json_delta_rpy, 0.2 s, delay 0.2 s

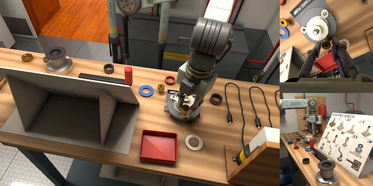R 698 266 94, 0 0 -100, 54 84 0, 30. Base. Camera 1083 185 587, -63 -10 -77, -18 98 2

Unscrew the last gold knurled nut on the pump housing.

{"arm": {"rotation": {"roll": 0.0, "pitch": 0.0, "yaw": -21.0}}}
